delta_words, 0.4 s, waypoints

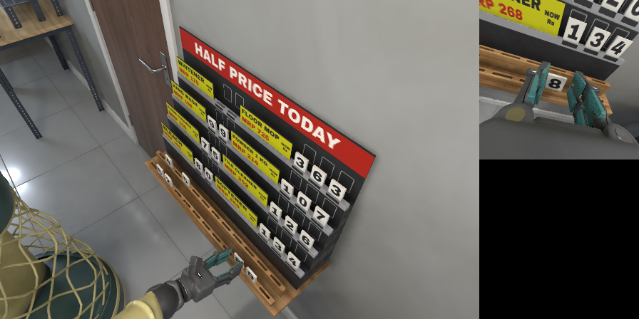R -32 911 410, 73 34 60, 64 -1 -77, 44. Base. Camera 989, 0 74 67, 100 1 0

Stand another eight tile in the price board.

R right 16 down 20 away 15 close 1 B500500500
